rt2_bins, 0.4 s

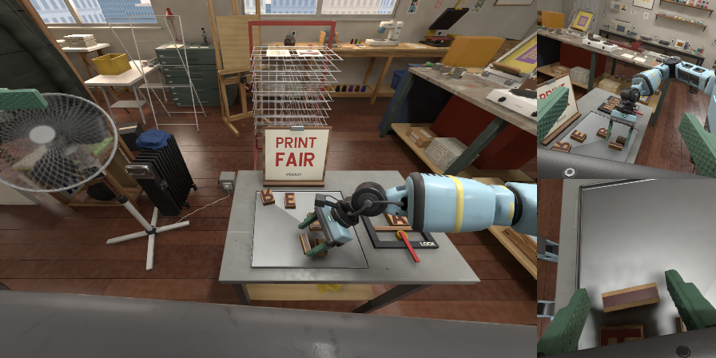R 376 -93 47, -12 59 -80, 98 19 0, 75. L 275 291 456, 36 -93 -7, -93 -36 -1, 110. Base. Camera 123 5 543, 71 4 -71, 6 -100 0

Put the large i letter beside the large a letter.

0 129 128 120 128 128 129 81 128 128 128 128 128 128 0 128 128 128
